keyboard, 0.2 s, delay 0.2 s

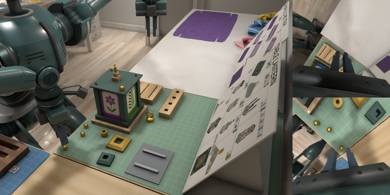R -263 513 545, 0 100 0, 58 0 -81, 29. L 9 361 951, 0 100 0, 100 0 2, 11. Base. Camera 563, -2 57 82, 100 3 0

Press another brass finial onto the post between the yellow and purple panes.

R> f11
